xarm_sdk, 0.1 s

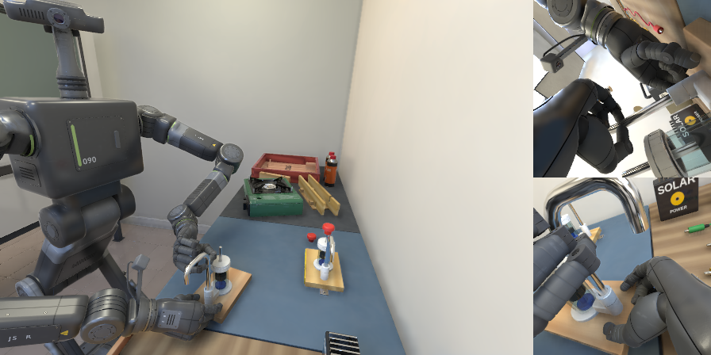R 467 -69 829, -1 85 -53, 100 2 1, 34, tips 16 13 124, 15 80 125, 6 44 74, -10 40 66, -22 40 60. L 476 -60 939, 100 -8 -4, 8 100 -4, 0, tips 17 -36 105, 19 -56 107, 6 -45 63, -10 -43 56, -22 -42 51. Base. Camera 767 -464 1327, -35 88 -32, 92 38 4
right.set_servo_cartesian([467.2, -69.3, 829.0, 178.8, -58.0, 92.3])
right.set_gripper_position(298)
right.move_thumb(16.4, 13.1, 124.3)
right.move_index(15.0, 79.9, 125.3)
right.move_middle(6.3, 43.6, 74.2)
right.move_ring(-9.8, 40.1, 66.1)
right.move_little(-21.5, 39.5, 59.6)
left.set_servo_cartesian([476.4, -59.8, 938.5, -133.8, 86.5, -138.5])
left.set_gripper_position(0)
left.move_thumb(17.5, -36.4, 105.0)
left.move_index(18.9, -56.0, 107.3)
left.move_middle(6.3, -45.1, 63.0)
left.move_ring(-9.8, -42.7, 56.1)
left.move_little(-21.9, -41.9, 51.2)
base.move(0.0, 0.0, 0.0)

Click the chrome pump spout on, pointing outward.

right.set_servo_cartesian([463.3, -70.5, 817.2, 180.1, -57.0, 91.3])
right.set_gripper_position(338)
right.move_thumb(5.5, 10.2, 123.6)
right.move_index(13.0, 82.9, 125.3)
right.move_middle(6.3, 43.7, 74.2)
right.move_ring(-10.7, 40.0, 66.1)
right.move_little(-21.1, 39.8, 59.8)
left.set_servo_cartesian([476.3, -60.6, 931.0, -132.2, 86.4, -137.1])
left.move_thumb(21.4, -55.4, 95.9)
left.move_index(23.7, -35.1, 89.5)
left.move_middle(6.3, -44.8, 62.9)
left.move_ring(-9.9, -42.9, 55.8)
left.move_little(-21.2, -41.0, 51.9)
